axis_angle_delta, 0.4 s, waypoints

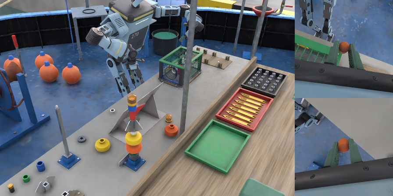R 293 -335 155, -1 1 -100, 82 -57 -1, 23. L 349 312 257, -70 -12 -71, -17 99 0, 23. Base. Camera 1530 -1814 1300, -48 66 -58, 81 59 0

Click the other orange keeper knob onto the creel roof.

right position: 0.0 0.0 0.0; rotation: 0.78 -0.47 0.41 0.4; gripper: 0.0
left position: 0.6 -0.5 -1.4; rotation: 0.93 0.26 0.27 0.1; gripper: 0.0
base: 0.0 0.0 0.0
